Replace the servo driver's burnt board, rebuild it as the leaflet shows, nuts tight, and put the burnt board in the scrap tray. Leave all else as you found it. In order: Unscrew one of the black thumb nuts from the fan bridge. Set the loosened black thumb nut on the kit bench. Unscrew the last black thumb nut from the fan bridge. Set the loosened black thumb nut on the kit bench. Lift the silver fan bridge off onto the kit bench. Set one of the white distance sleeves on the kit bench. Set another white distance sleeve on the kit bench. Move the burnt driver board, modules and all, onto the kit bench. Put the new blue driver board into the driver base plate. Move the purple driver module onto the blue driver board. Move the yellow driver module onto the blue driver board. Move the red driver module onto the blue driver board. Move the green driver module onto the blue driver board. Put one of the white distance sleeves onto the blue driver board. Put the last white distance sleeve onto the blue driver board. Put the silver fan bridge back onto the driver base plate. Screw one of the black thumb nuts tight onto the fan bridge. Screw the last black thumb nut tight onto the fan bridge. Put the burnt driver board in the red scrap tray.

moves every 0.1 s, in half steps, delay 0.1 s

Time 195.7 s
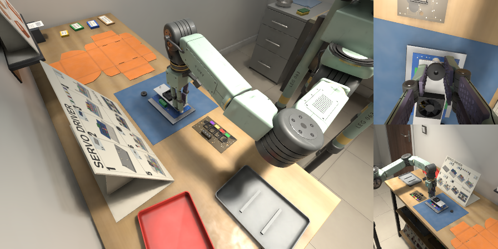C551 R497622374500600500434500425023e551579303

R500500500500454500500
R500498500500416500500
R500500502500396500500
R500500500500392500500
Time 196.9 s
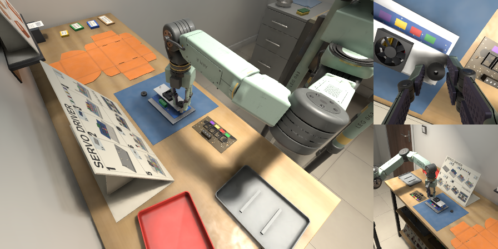C551 R497622374500600500595500470033e554565304

R500500500500392500500e502498500
R500500500500394500500e502498500
R500500500500392500500e498506498
R500500500500390500500
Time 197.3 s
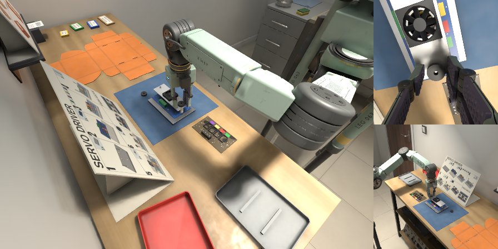C551 R497622374500600500588500548033e555563304

R500502500500390500500e500500500
R502500500500390500500e500506498
R502500500500392500500
R500498498500392500500e500502500
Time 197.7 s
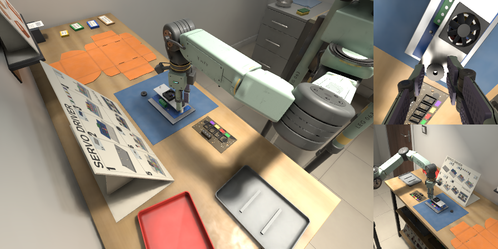C551 R497622374500600500523500597033e555564304

R500500500500392500500e498506498
R500502500500392500500e498504500
R500500500500394500500e498504500
R500500500500392500500
